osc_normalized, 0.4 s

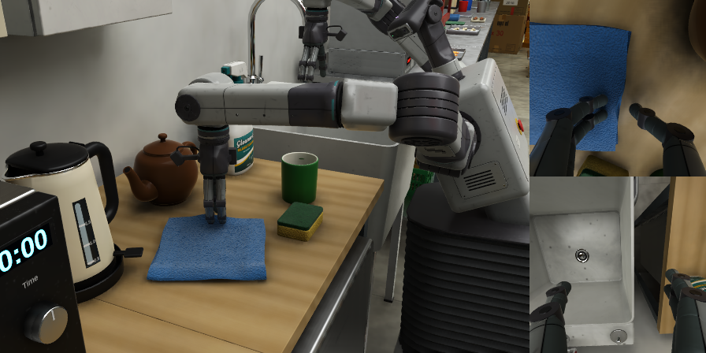R 545 42 190, 0 0 -100, 0 100 0, 126, tips 0 -75 146, 12 74 147, -12 74 147. L 559 567 28, -2 3 -100, 44 -90 -4, 29, tips 0 25 145, 12 -22 146, -12 -21 147. Camera 95 1353 501, 38 -83 -40, -91 -41 0

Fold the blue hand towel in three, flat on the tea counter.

[0.000, 0.001, 0.000, 0.000, 0.000, 0.000, -1.00, 0.000, 0.000, 0.000, 0.000, 0.000, 0.000, 0.000, 0.000, 0.000, -0.026, 0.042, -0.028, -0.045, -0.026, 0.001, 0.53, 0.000, 0.000, 0.000, 0.000, -0.007, 0.004, 0.000, -0.008, 0.003]
